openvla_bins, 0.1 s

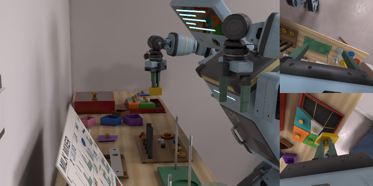R 78 -41 2100, 0 98 21, 70 -15 70, 14. L 257 26 1171, -1 98 22, 27 21 -94, 110. Base. Camera 537, 1 -98 -22

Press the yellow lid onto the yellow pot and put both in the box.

128 131 130 128 127 128 0 128 128 128 128 128 128 255 128 128 128
